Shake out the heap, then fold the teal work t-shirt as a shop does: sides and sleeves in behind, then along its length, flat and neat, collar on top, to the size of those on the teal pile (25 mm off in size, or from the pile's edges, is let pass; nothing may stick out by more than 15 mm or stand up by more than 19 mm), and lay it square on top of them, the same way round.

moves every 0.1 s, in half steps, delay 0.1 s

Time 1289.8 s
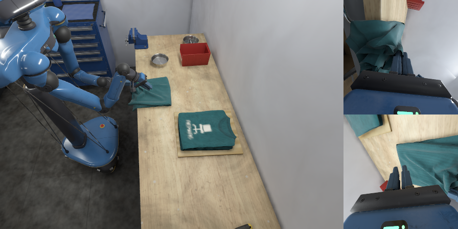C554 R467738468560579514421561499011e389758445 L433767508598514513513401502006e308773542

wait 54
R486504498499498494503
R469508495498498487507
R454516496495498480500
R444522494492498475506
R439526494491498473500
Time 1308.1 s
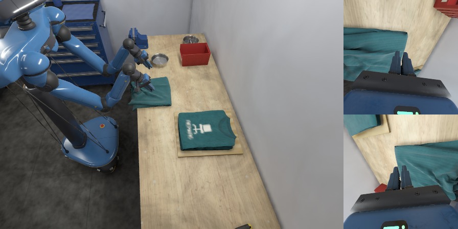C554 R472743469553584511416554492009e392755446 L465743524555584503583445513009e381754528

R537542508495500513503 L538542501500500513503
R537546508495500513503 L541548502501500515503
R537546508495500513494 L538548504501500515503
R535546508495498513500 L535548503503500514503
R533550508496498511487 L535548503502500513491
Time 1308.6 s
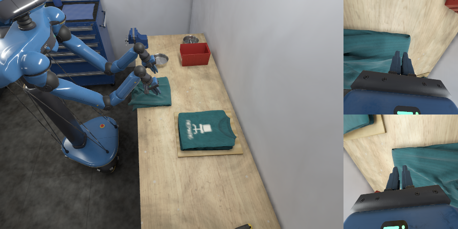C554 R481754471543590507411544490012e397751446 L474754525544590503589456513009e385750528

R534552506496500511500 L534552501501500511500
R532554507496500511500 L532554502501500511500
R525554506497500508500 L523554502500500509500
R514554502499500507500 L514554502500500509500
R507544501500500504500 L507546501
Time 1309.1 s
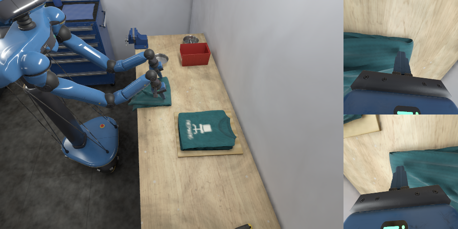C554 R490769473533594504407534488000e401747447 L483769525533594504593467512000e390745528

R503532501499500503500 L503532501501500502500
R498518501 L500518500
hold
R500500500
hold
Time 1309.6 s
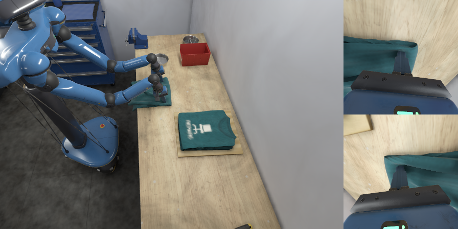C554 R491777473531595504406531488000e401747447 L484777525530595505594469512000e390745528

hold
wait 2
R500502500 L500502500
L500504500
R500504500 L500504500
hold
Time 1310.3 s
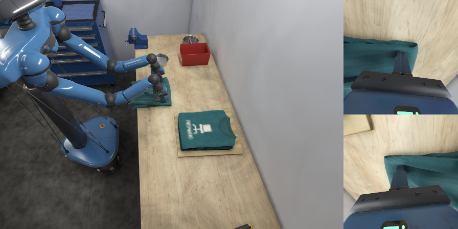C554 R491777473531595504406531488000e401747447 L484777525530595505594469512000e390745528

R500502500 L500504500
R502504499
hold
R500502500 L501502502
R496502500 L496504500
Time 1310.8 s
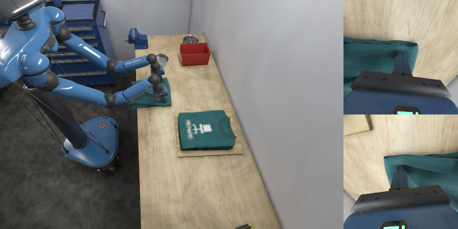C554 R491778473531595504406531488000e401747447 L484778525530595505594469512000e390745528

R488504499 L490504498
R481506498 L483506497
R477508498 L476506496
R471508496 L471508496
R469510495 L470510497
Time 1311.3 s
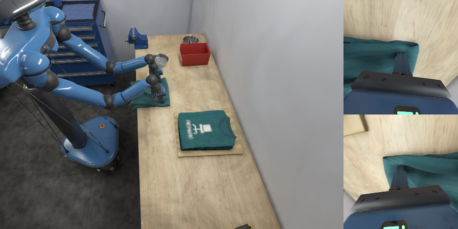C554 R487778473531595504406532488000e398750447 L480778525531595505594469512000e388748528

R470512497 L468512498
R468514498 L469514495
R470516497 L470516497
R471516496 L471516496
R476516496 L477518498
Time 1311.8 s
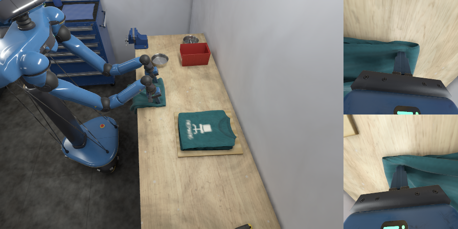C554 R480779472532595504406533488000e392755445 L473779524532595505594468512000e381753528

R483516497 L483518497
R490516498 L490518498
hold
hold
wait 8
R495516498 L493516499
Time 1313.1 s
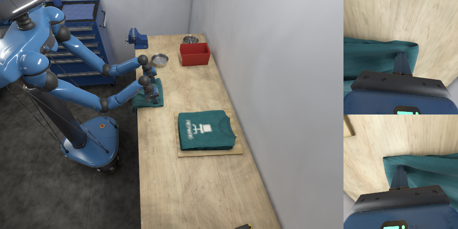C554 R477779471532595504406533488000e390757445 L470779524532595505594468512000e379755528

R488514499 L487516500
R481512498 L481514498
R473514495 L474514497
R469514495 L469516495
R467514496 L465516497
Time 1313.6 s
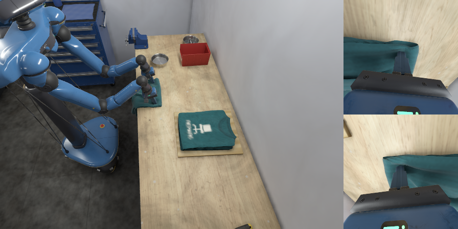C554 R472779471532595504406532488000e387759444 L466779523532595505594468512000e376757528

R467516496 L465518497
R467516496 L467518496
R469516495 L467518496
R471518494 L470520497
R474518497 L474520497
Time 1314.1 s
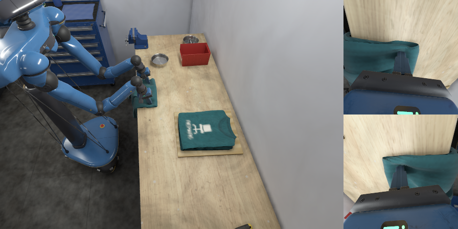C554 R464779470532594504406533488000e381763443 L457779522532595505594467512000e370762528

R479518497 L479518497
R486516498 L484518499
hold
R497514499 L496516500
R497512499 L496514500
R497512499
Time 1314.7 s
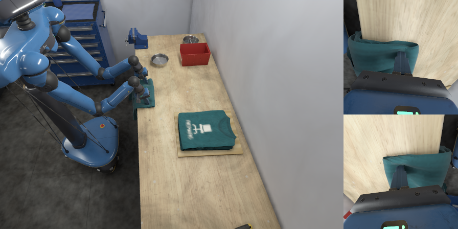C554 R461779469532595504406532488000e378765442 L454779522532595505594468512000e367763528

R497512499 L497514499
hold
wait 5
R500500500500500500500
R499498498
R499492498
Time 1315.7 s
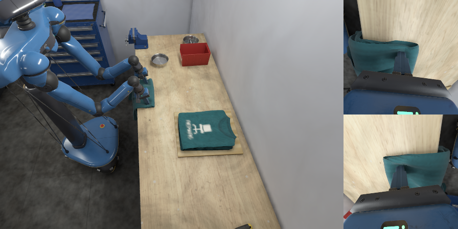C554 R460778469532595504406533488000e378765442 L454779522532595505594468512000e367763528

R498480501501502502500
R500474500500502500500
R501474502
R501480502
R500486500502502499500
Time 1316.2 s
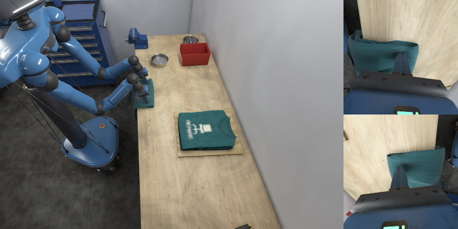C554 R460772469532595504406532489000e380763443 L454779522532595505594468512000e367763528

R502492499
R502498499500500500500
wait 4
R501502502
hold
R503502501
R503502501
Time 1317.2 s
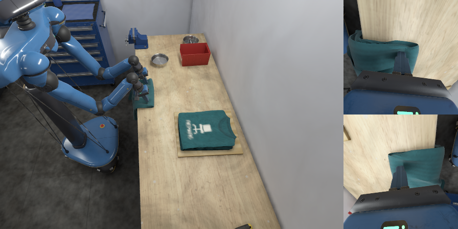C554 R460771469533594504406533490000e381763443 L454779522532595505594468512000e367763528

hold
hold
R494492501503506496500
R485480501505510493510
R475472499511516490507
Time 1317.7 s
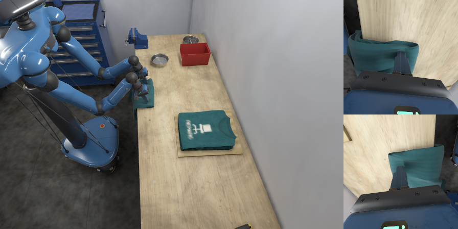C554 R459770469535594505407535493000e380763443 L454779522531595505594468512000e367763528

R470468499514522487500
R470468501514524487500
R468472502514524487500
R468476502514522487500
R468480502514522487506
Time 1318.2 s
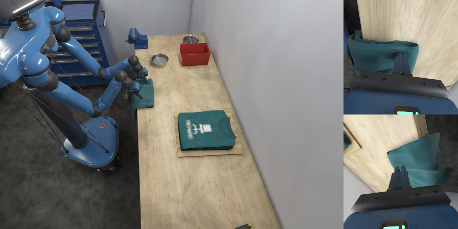C554 R450761469547588508413546517004e373767442 L454779522532595505594468512000e367763528

R470486501515524486500
R470492501515524486507
R468498502515524490500
R467502505517524494500
R467508505519524498500
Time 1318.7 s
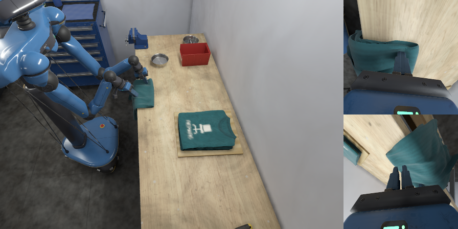C554 R441758470559580508425551543011e362771439 L454779522532595505594468512000e367763528

R465512506519522498503
R465518506519522498500
R464522509520524499500
R464524509520524499500
R467526510519524498504
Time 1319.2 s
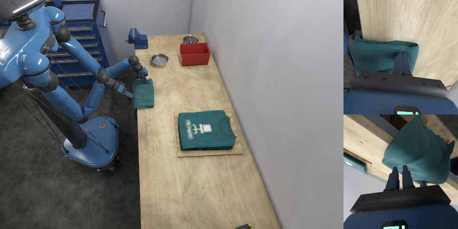C554 R431763471563577509439542567014e350774434 L454779522532595505594468512000e367763528

R469528510519524498500
R470530512521522498500
R473532513521522498500
R474534515521520501503
R475540521522518505500
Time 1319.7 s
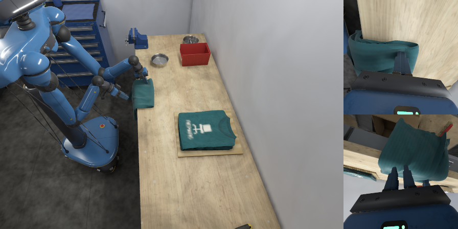C554 R422771475566574509457528586021e338775426 L454779522532595505594468512000e367763528

R475546526524518508500
R476552529525518510500
R477554531524516508500
R483546528519512506500
R490534520513508505503
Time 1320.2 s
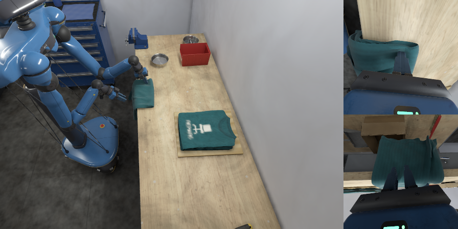C554 R415784482563576515471506596021e333775419 L454779522532595505594468512000e367763528

R495518512508504503500
R499506503
hold
hold
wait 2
R504488494495496498500
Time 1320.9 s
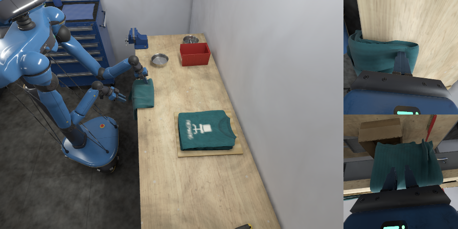C554 R414787484562576517474500596024e331774417 L454779522532595505594468512000e367763528

R508472485489492496495
R514458478482488495500
R520448472477486494491
R523448473477484494500
R524452475477482494489
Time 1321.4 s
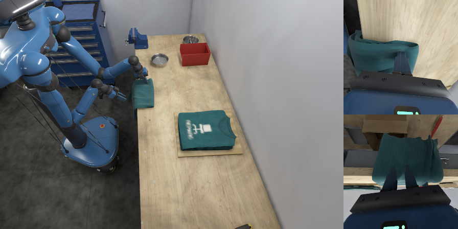C554 R417778479564576513466513593024e334775421 L454779522532595505594468512000e367763528

R525460479477482494500
R527466482477480498500
R531468485478478500500
R531470487480478501497
R535474490481478502500
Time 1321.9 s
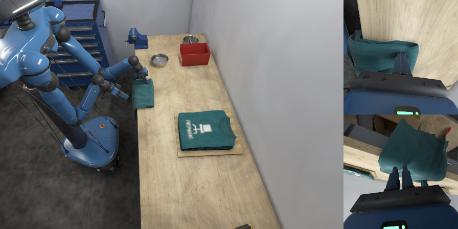C554 R424767473565576509450534580013e341775428 L454779522532595505594468512000e367763528

R538476491481476502500
R540478491479476503500
R540478491479476503500
R541482493481478502500
R542486495480478501497
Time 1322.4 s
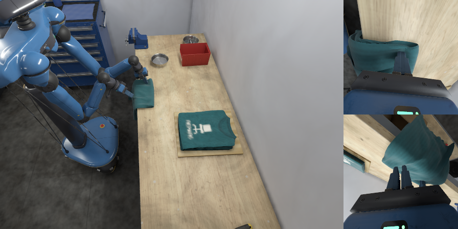C554 R434760471561579509433545559010e353773436 L454779522532595505594468512000e367763528

R540490496480476501500
R538496497482476504500
R538502497484478508500
R539506499486478511496
R542512500486476513500
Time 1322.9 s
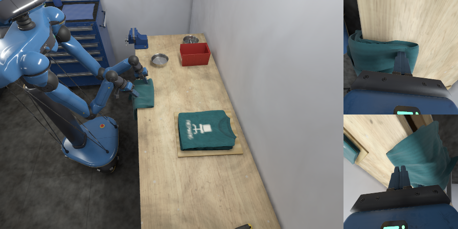C554 R445759469556583508421551534004e365770440 L454779522532595505594468512000e367763528

R541518498485476514495
R539520499484476512500
R538522499486476511500
R531526500486478513500
R525532501486478513500
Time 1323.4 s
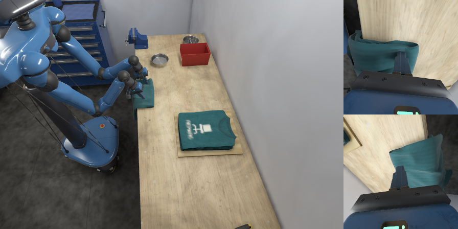C554 R455763469543590507410543507000e377765442 L454779522532595505594468512000e367763528

R519540502488482512500
R513546500492486511500
R506546499495490507500
R503540501498496505500
R501524502
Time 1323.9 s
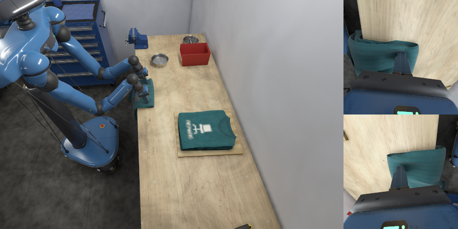C554 R460774469532595504406533489000e380764443 L454779522532595505594468512000e367763528

R502508499500500500500
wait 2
R501500502
hold
R503502501
R503504501
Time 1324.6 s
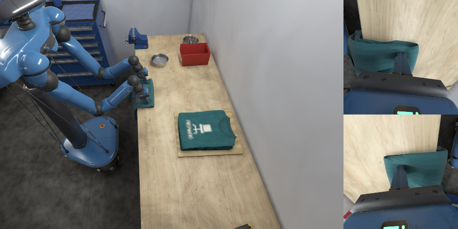C554 R460777469531595504406532488000e379764442 L454779522532595505594468512000e367763528

hold
R500504500
hold
R503504501
hold
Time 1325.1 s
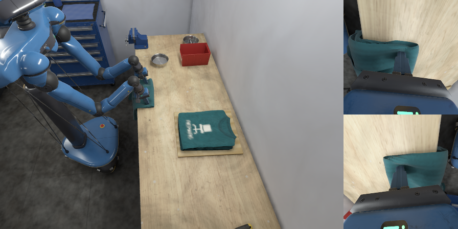C554 R460778469531595504406532488000e379764442 L454779522532595505594468512000e367763528

hold
hold
R505502502 L500512500
R512504501 L504510500
R519502502 L514510502
R526500503 L524508504
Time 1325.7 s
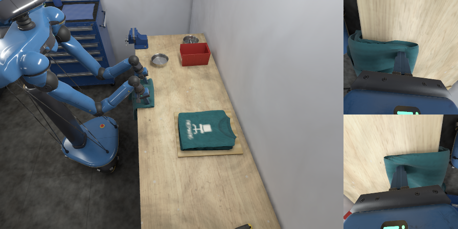C554 R461778469531595504406531488000e380764443 L454779522531595505594469512000e368763528

R531500505 L531506505
R534500506 L535502503
R536498505 L536500505
R535498503 L536500505
R533496504 L534498506
